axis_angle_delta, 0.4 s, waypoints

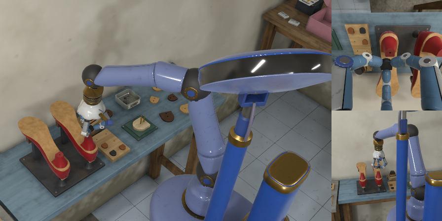R 474 169 205, 7 -1 -100, 53 85 3, 18, tips 0 -18 132, 14 9 132, -15 8 132. Base. Camera -392 917 1373, 44 -59 -68, -73 -67 12

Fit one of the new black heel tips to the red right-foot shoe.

position: -0.1 0.3 -0.2; rotation: 0.93 -0.09 0.37 0.3; gripper: 0.3; thumb: 0.0 1.8 -1.3; index: -2.4 -1.4 -2.2; middle: 2.4 -1.3 -2.1
base: 0.0 0.0 0.0
